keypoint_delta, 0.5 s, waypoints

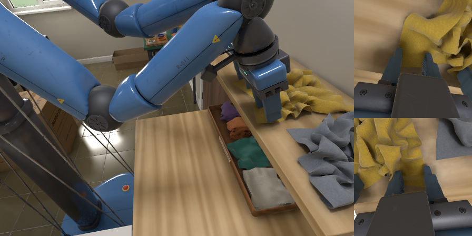R 173 263 326, 36 93 4, 11 0 -99, 38. L 164 261 452, 34 94 7, 19 0 -98, 39. Base. Camera 668, -5 65 76, 100 8 0

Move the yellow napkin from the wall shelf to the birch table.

R501509500 L501508500500500504502501495 B500500500
